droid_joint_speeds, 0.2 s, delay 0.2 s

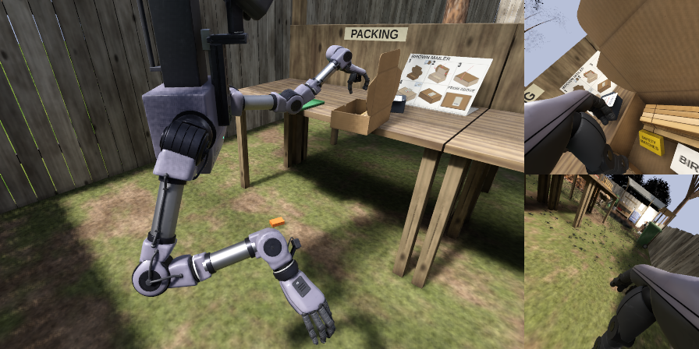R joints -21 26 129 -8 -81 59, 360 -410 649, 7 0 -100, 74 -67 5, 96, tips 15 -12 123, 26 105 124, 5 106 125, -16 106 122, -40 102 103. L joints 73 30 55 10 -81 -6, 678 600 1002, 16 14 -98, -94 -29 -20, 62, tips 15 -9 124, 24 -85 125, 5 -86 125, -11 -40 66, -27 -37 59. Torso joints 232. Base. Camera 277 -893 1332, -6 88 -48, 100 5 -3

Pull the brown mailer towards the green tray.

[0.00, 0.00, 0.00, 0.00, 0.00, 0.00, 0.00, 0.000, 0.000, 0.000, 0.000, 0.000, 0.000, 0.000, 0.000, 0.000, 0.000, 0.000, 0.000, 0.000, 0.000, 0.000, -0.35, 0.23, 0.54, 0.60, -0.05, -0.74, 0.35, 0.000, 0.000, 0.000, 0.000, 0.000, 0.000, 0.000, 0.000, 0.000, 0.000, 0.000, 0.000, 0.000, 0.000, 0.000, 0.000, 0.000, 0.000, 0.00]
